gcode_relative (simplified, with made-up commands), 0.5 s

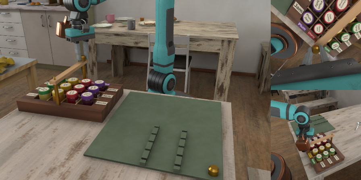R 578 -173 160, 0 0 -100, 92 -39 0, 24. Camera 1388 472 467, -82 -40 -42, -44 90 -1

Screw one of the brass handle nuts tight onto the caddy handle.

G91 G1 X0.0 Y0.0 Z-0.2 A-0.1 B0.0 C-55.8 S18.0
